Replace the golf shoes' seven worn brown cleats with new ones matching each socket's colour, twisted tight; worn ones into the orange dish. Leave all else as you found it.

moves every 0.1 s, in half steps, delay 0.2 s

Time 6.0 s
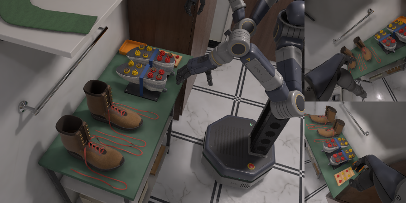C550 R557696567499600500401499483029t515525624i524569625m506569625r490540566l479539560e615692526 L543686432500600500597500477096t515512623i521394624m504394625r487393622l472396602e623685402

B550540531
B549540531
B547538530
B543534527
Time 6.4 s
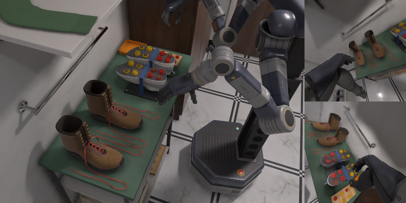C550 R527696544500600500403500474029t515525624i524569625m506569625r490540566l479539560e590692510 L526686408500600500599500486096t515512623i521394624m504394625r487393622l472396602e610685387

B537529523
L506494506 B530523518
B521517513
B512509508
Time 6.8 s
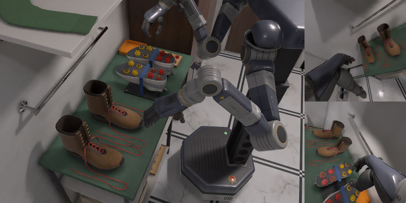C550 R505696523500600500406500466029t515525624i524569625m506569625r490540566l479539560e569692493 L514687386500600500600500494096t515512623i521394624m504394625r487393622l472396602e599685372

hold
hold
hold
hold
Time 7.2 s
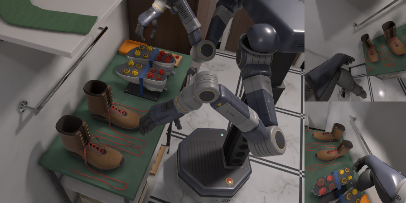C550 R500696518500600500406500465029t515525624i524569625m506569625r490540566l479539560e562692487 L512686381500600500600500496096t515512623i521394624m504394625r487393622l472396602e596685367

hold
R493516519500528500500
R494532545500560500500
R495540561500578500500 L506496506
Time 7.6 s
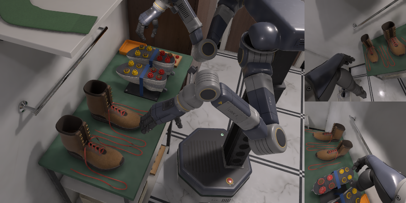C550 R500696518500600500406500467029t515525624i524569625m506569625r490540566l479539560e562692487 L512686382500600500600500496096t515512623i521394624m504394625r487393622l472396602e596685367

R493544565500584500500e537530502
R491546566500588500500e530524502
R488548565502590499500e518520505
R487548564502590499500e504514509
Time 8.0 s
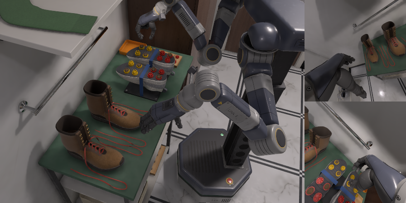C550 R498706531500600499403500525030t515525624i524569625m506569625r490540566l479539560e569699488 L512686382500600500600500496096t515512623i521394624m504394625r487393622l472396602e596685367

R487548564500588500500e491504511 L501498502
R488548565501588502500e476498514
R489548567501590502500e461492517
R489546567500590500500
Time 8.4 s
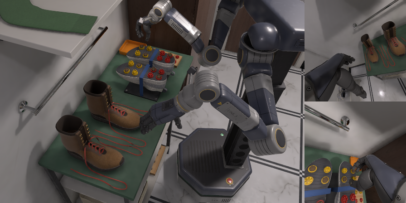C550 R495715543501600499433501575030t515525624i524569625m506569625r490540566l479539560e570702489 L512686382500600500600500496096t515512623i521394624m504394625r487393622l472396602e596684367

R490546564500588500500
R490550562501586502500
R492552556501578502500
R495552539500552500500
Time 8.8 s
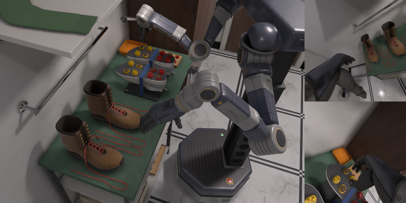C550 R492726557501600499494501600030t515525624i524569625m506569625r490540566l479539560e559699495 L512686382500600500600500496096t515512623i521394624m504394625r487393622l472396602e596685367

R499548520500526500500e481498522
R502530506e494500506
hold
R502500499
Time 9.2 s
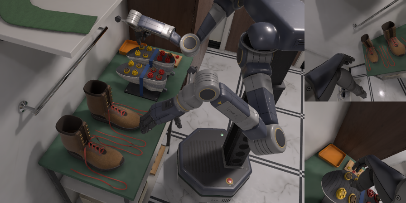C550 R490738566501600500535500594030t515525624i524569625m506569625r490540566l479539560e549697502 L512686382500600500600500496096t515512623i521394624m504394625r487393622l472396602e596685367

hold
hold
hold
R502498503
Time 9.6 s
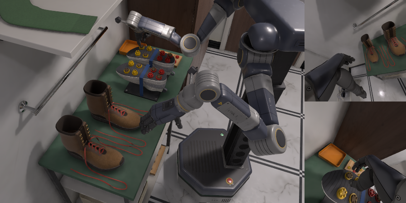C550 R490738565501600500535500594030t515525624i524569625m506569625r490540566l479539560e549697502 L512686382500600500600500496096t515512623i521394624m504394625r487393622l472396602e596685367

R502498503
hold
R502500503
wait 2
R506516506
R510530508
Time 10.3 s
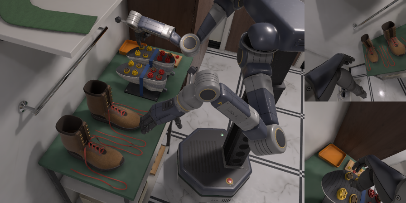C550 R490738566501600500535500594030t515525624i524569625m506569625r490540566l479539560e549697503 L512686382500600500600500496096t515512623i521394624m504394625r487393622l472396602e596685367

R509534506
R505528504t500504500i500496500m500496500
R502516503t500505500m500495500
Ri500496500m500495500
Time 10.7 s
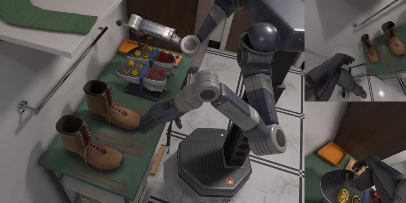C550 R491744566501600500535500594029t515525624i524569625m506569625r490540566l479539560e551699503 L512686382500600500600500496096t515512623i521394624m504394625r487393622l472396602e596685367

Rt500499500i500495500m500495500
Rt500499500m500495500
Ri500495500m500495500
Ri500495500m501500500
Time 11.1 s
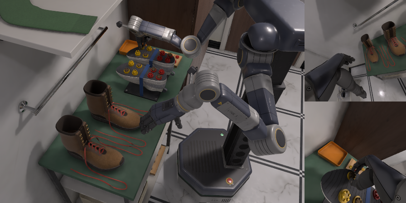C550 R491746567500600500535500594021t515527624i524563625m506563625r490540566l479539560e551700504 L512686382500600500600500496096t515512623i521394624m504394625r487393622l472396602e596685367

Rt500505499i499498499m500497499
R502500499t501517496i498494498m500493497r500500498l500500498
Rt502522493i498492496m499490495r500500497l501500497
R503498501500498500500t502520494r500500497
R503498501500482500500i499489496m499489495r500500497l501501497
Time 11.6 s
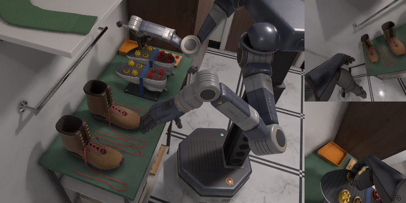C550 R491746567500600500535500594018t515528624i524561625m506561625r490540566l479539559e551700504 L512686382500600500600500496096t515512623i521394624m504394625r487393622l472396602e596685367

R501498502498462501500r500500497
R501498502498446501500t501519494i498489497r500500497l500500498
R503498501501438502500t501520494r500500497l500500498e547530488
R501498502501428502500
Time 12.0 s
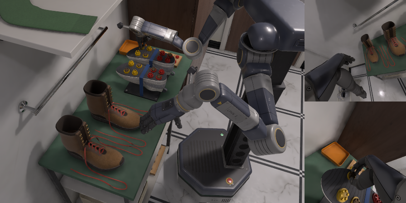C550 R491746567501600500521500598015t516530624i524560625m505560625r490540562l479540555e554703503 L512686382500600500600500496096t515512623i521394624m504394625r487393622l472396602e596685367

R501500502500420500500t497522492i498487495m501490496r500501497l500501498
R501500502500416500500t495525490i498484494m501489495l500501498
R500500500500422500500
R500500500500450500500t495526489r499501499l500501499
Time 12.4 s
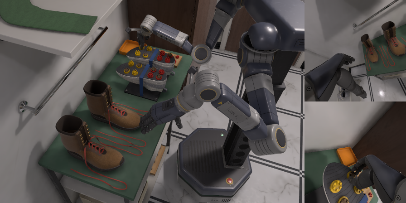C550 R491746567500600500469500595014t521531624i524562625m505558625r490540559l479540553e565710502 L512686382500600500600500496096t515512623i521394624m504394625r487393622l472396602e596685367

Ri496487495m499487494l500501499e503502501
hold
Rt500526490r500501499
hold
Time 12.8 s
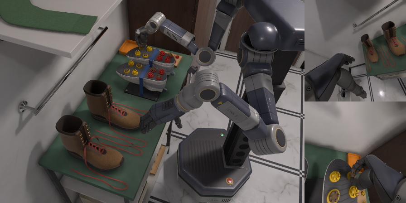C550 R491745567500600501436500577015t515530624i525559625m507560625r490541557l478541552e570715504 L512686382500600500600500496096t515512623i521394624m504394625r487393622l472396602e596685367

hold
R504504502497464499500t500520493i498490496m500489495r500502499
R504508502497426499500t500516495i499492497m500491496
R504508502500410500500t500513496i499494498m500492497
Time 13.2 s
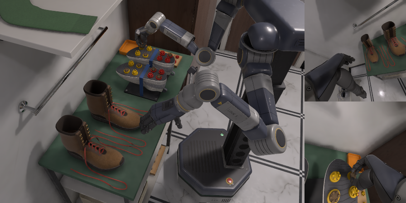C550 R491745566500600500434500575015t514530624i524560625m506561625r490542556l478542551e570715504 L512686382500600500600500496096t515512623i521394624m504394625r487393622l472396602e596685367

R504508502500410500500t499511497i499495499m500493498
R504508502500410500500t499509498m500494498
R504506502499410498500t498508498i499495499m500495498e459498551
R504506502499408498500
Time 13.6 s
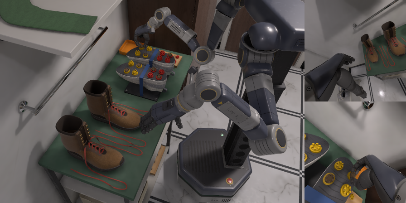C550 R491745566500600500402500520016t515530624i524561625m506561625r490543556l478542551e571720514 L512686382500600500600500496096t515512623i521394624m504394625r487393622l472396602e596685367

R504504502497408499500t498508498i499496499
R504504502498410501500t499508498m500496499e441478556
R503504505500416500500i499497499
R503504505500446500500t500507498r500500501
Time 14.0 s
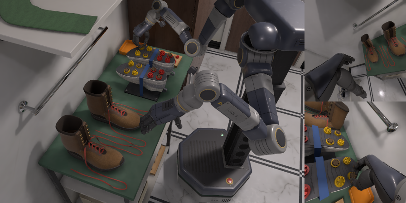C550 R491745566500600500411500455016t514529624i524560625m506561625r490543556l478542551e560719526 L512686382500600500600500496096t515512623i521394624m504394625r487393622l472396602e596685367

hold
Rr500499501
hold
R504502502t499509498l500500501
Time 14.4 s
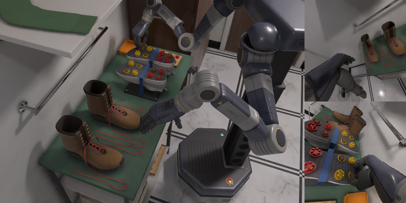C550 R491745566499600500430500429017t515529624i524560625m506561625r490543556l478542551e553715533 L512686382500600500600500496096t515512623i521394624m504394625r487393622l472396602e596685367

R504490502t500511497i499495498m500494498
R502474506499502498500r500501499
R497458524500514500500l501500499
R489454545500528500500
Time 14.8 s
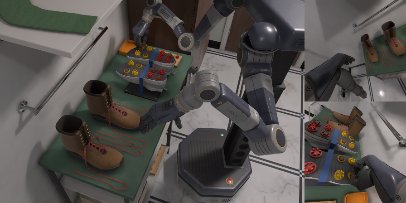C550 R491744566500600500430500429016t514529624i524560625m507561626r490542557l478542552e553715533 L512686382500600500600500496096t515512623i521394624m504394625r487393622l472396602e596685367

R479470577500550500500
R470490604500570500500e472476519
R467500616500578500500e472474519
R465502617500580500500e474474522
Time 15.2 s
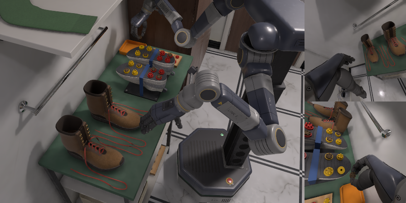C550 R487737579500600500412500452016t514529624i524560625m507561626r490543556l479542551e548711536 L512686382500600500600500496096t515512623i521394624m504394625r487393622l472396602e596685367

R468508618500578500500e478476524
R469522612503574501500e483480525
R475554589503562501500e494494521
R482586563503544501500t502511498e507508517
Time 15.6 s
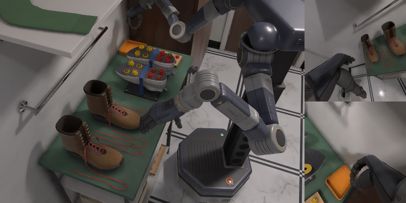C550 R479738604501600499400501508016t514529624i524560625m507561626r490543556l479542551e542706541 L512686382500600500600500496096t515512623i521394624m504394625r487393622l472396602e596685367

R492610534503524501500e518518512
R499616513
R503600501501502502500
R503574498
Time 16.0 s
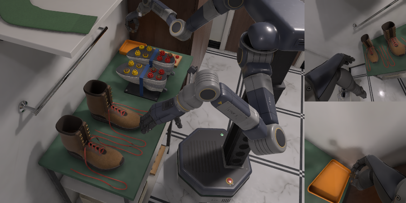C550 R475757615501600500406501535016t515529624i524560625m507561625r490543556l479542551e543706545 L512686382500600500600500496096t515512623i521394624m504394625r487393622l472396602e596685367

R503540498
hold
R502502499
hold
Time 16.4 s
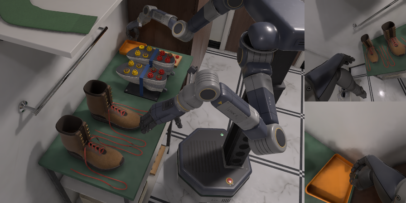C550 R475770615500600500406500535016t515529625i524560625m507561625r490543556l479542551e546709548 L512686382500600500600500496096t515512623i521394624m504394625r487393622l472396602e596685367

R504504499
R509522499
R515544497
R512554497
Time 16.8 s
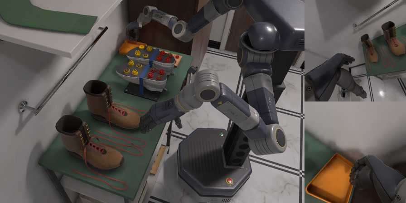C550 R476771615500600500406500535016t515529624i524560625m507561625r490543556l479542551e546709547 L512686382500600500600500496096t515512623i521394624m504394625r487393622l472396602e596685367

R506550498t500508498i499496499m499495498
R503530501t500503499i500499499m500498499
Rt500499500i500501500m500501500
Rt500498500i500502500m501502500
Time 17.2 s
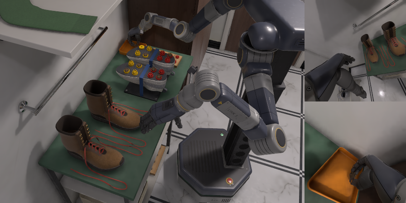C550 R477782614500600500406500535016t515529624i524561625m506561625r490543556l479542551e549711549 L512686382500600500600500496096t515512623i521394624m504394625r487393622l472396602e596685367

R503498501t500497500i500503500m500504500
Rt500497500i500504500m500504500
R503500501m500505500r500499501l500500501
Rt500500499i500503500m500503500r500498503l500499504
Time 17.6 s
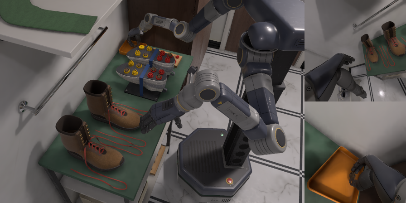C550 R477782615500600500406500535022t515526625i524563625m507564625r490543556l479542551e549711550 L512686382500600500600500496096t515512623i521394624m504394625r487393622l472396602e596685367

R503496501t500499500i499504501m500503500r500497505l500499503
R501474502i499503500m500502500r500498506l501498505
R505450497500496500500r500500504l500499503e492496481
R528446477500476500500i500501500r500500502l500500503e504508473
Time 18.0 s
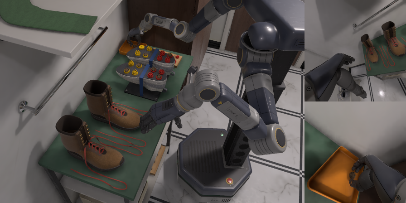C550 R477782615500600500406500535028t515525624i524568625m507568626r490541560l478541554e549712550 L512686382500600500600500496096t515512623i521394624m504394625r487393622l472396602e596685367

R553458453500452500500r500500502l500500502
R572476438500434500500
R581494430500424500500r500500502l500500501
R584504425497420499500r500500502l500500501
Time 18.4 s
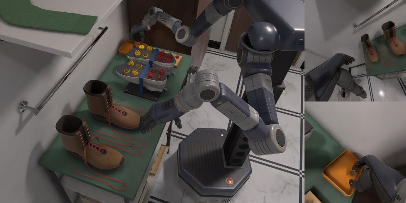C550 R485771608500600501401500512030t515524625i524569625m507569626r490540564l478540558e551714544 L512686382500600500600500496096t515512623i521394624m504394625r487393622l472396602e596685367

R582504429497424499500e538524496
R568504440497436499500e528516496
R553504453497450499500l501499501
R531502475497472499500
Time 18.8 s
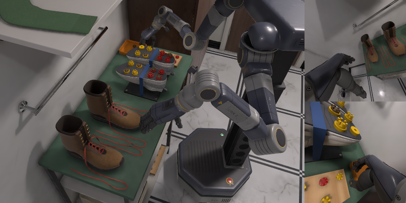C550 R502771593500600501409500457030t515524625i524569625m507569626r490540566l478540559e561721542 L512686382500600500600500496096t515512623i521394624m504394625r487393622l472396602e596685367

hold
hold
hold
R501518502500500500500
